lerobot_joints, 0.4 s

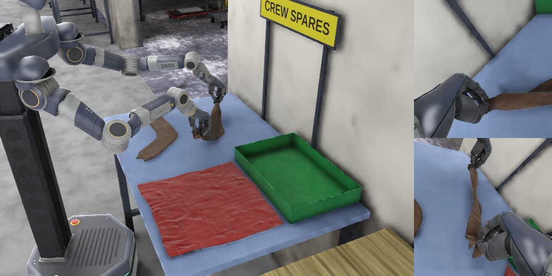R joints 17 65 -72 66 59 -58 2, 611 2 885, 0 0 -100, 74 68 0, 0, tips 16 43 121, 21 56 125, 4 53 124, -12 52 122, -28 55 109. L joints 32 66 -61 50 40 -59 22, 710 304 886, 0 0 -100, -99 -16 0, 0, tips 16 -42 122, 21 -57 125, 3 -56 124, -12 -53 122, -28 -55 109. Torso joints 569. Base. Camera 605 -1458 1724, 2 86 -51, 100 -4 -2
{"right_j1.pos": 16.9, "right_j2.pos": 65.1, "right_j3.pos": -72.2, "right_j4.pos": 66.4, "right_j5.pos": 58.8, "right_j6.pos": -57.6, "right_j7.pos": 1.8, "right_grip.pos": 0, "right_thumb_x.pos": 15.8, "right_thumb_y.pos": 43.2, "right_thumb_z.pos": 121.5, "right_index_x.pos": 21.4, "right_index_y.pos": 56.2, "right_index_z.pos": 125.2, "right_middle_x.pos": 3.6, "right_middle_y.pos": 53.5, "right_middle_z.pos": 123.6, "right_ring_x.pos": -12.4, "right_ring_y.pos": 52.4, "right_ring_z.pos": 121.8, "right_little_x.pos": -27.9, "right_little_y.pos": 54.5, "right_little_z.pos": 109.2, "left_j1.pos": 31.8, "left_j2.pos": 66.0, "left_j3.pos": -60.6, "left_j4.pos": 49.6, "left_j5.pos": 39.6, "left_j6.pos": -59.3, "left_j7.pos": 22.1, "left_grip.pos": 0, "left_thumb_x.pos": 15.9, "left_thumb_y.pos": -42.4, "left_thumb_z.pos": 121.6, "left_index_x.pos": 20.8, "left_index_y.pos": -56.8, "left_index_z.pos": 125.1, "left_middle_x.pos": 3.5, "left_middle_y.pos": -56.3, "left_middle_z.pos": 123.8, "left_ring_x.pos": -12.4, "left_ring_y.pos": -53.2, "left_ring_z.pos": 121.8, "left_little_x.pos": -28.0, "left_little_y.pos": -55.1, "left_little_z.pos": 109.2, "t1.pos": 569.1, "forward.pos": 0.0, "left.pos": 0.0, "turn_left.pos": 0.0}

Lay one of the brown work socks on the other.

{"right_j1.pos": 17.0, "right_j2.pos": 65.2, "right_j3.pos": -72.1, "right_j4.pos": 66.6, "right_j5.pos": 58.9, "right_j6.pos": -58.0, "right_j7.pos": 1.8, "right_grip.pos": 0, "right_thumb_x.pos": 18.4, "right_thumb_y.pos": 63.4, "right_thumb_z.pos": 111.7, "right_index_x.pos": 19.5, "right_index_y.pos": 40.0, "right_index_z.pos": 118.5, "right_middle_x.pos": 4.1, "right_middle_y.pos": 47.4, "right_middle_z.pos": 121.8, "right_ring_x.pos": -12.4, "right_ring_y.pos": 49.9, "right_ring_z.pos": 121.8, "right_little_x.pos": -27.1, "right_little_y.pos": 51.5, "right_little_z.pos": 109.2, "left_j1.pos": 31.7, "left_j2.pos": 66.2, "left_j3.pos": -60.4, "left_j4.pos": 49.6, "left_j5.pos": 39.8, "left_j6.pos": -59.6, "left_j7.pos": 21.9, "left_grip.pos": 0, "left_thumb_x.pos": 17.9, "left_thumb_y.pos": -64.2, "left_thumb_z.pos": 111.7, "left_index_x.pos": 19.5, "left_index_y.pos": -39.5, "left_index_z.pos": 118.3, "left_middle_x.pos": 4.2, "left_middle_y.pos": -48.6, "left_middle_z.pos": 121.5, "left_ring_x.pos": -12.4, "left_ring_y.pos": -50.6, "left_ring_z.pos": 121.8, "left_little_x.pos": -27.9, "left_little_y.pos": -53.4, "left_little_z.pos": 109.2, "t1.pos": 569.2, "forward.pos": -0.2, "left.pos": -0.2, "turn_left.pos": 0.0}
